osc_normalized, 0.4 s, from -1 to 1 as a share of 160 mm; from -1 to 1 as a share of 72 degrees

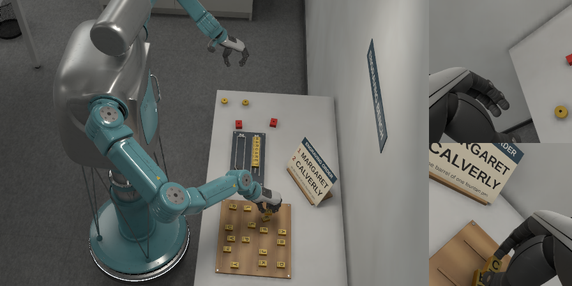R 563 -240 861, 3 0 -100, 100 5 3, 11, tips 15 28 124, 16 64 125, 7 44 63. L 407 369 979, 0 -1 -100, -97 -24 0, 35, tips 15 -22 124, 24 -72 125, 6 -72 125. Base. Camera 458 -1265 2446, -5 64 -77, 100 8 0

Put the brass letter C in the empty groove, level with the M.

[-0.183, 0.588, 0.021, 0.004, -0.004, -0.010, 1.00, 0.000, 0.000, 0.000, 0.000, 0.000, 0.000, 0.000, 0.000, 0.000, 0.000, 0.000, 0.000, 0.000, 0.000, 0.000, 0.25, 0.000, 0.000, 0.000, 0.000, 0.000, 0.000, 0.000, 0.000, 0.000, 0.000, 0.000, 0.000]
